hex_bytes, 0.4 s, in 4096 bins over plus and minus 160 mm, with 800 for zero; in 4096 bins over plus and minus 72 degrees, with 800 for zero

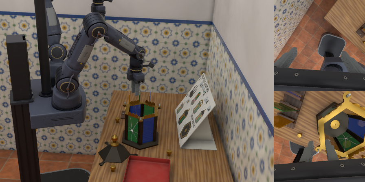R 19 798 1682, 0 100 0, 45 0 -89, 28. L -224 568 2192, 0 100 0, 51 0 -86, 110. Camera 1040, 2 43 90, 100 -4 0

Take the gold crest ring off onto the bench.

8038029077F48067FFD10800801800800800800000
